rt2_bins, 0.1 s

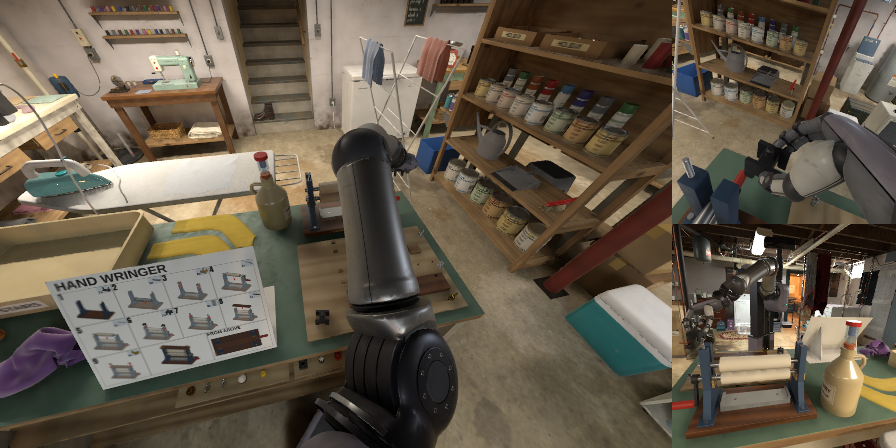R 299 -763 259, 37 -44 -82, -76 -66 1, 27, tips 13 19 104, 19 59 105, 5 59 105, -9 36 47. Base. Head -56 46. Camera 96 -70 683, 39 -58 -72, -83 -56 0

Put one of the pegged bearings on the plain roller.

0 136 127 130 129 128 131 215 128 128 128 128 128 128 128 128 128 128 128 128 128 128 128 128 128
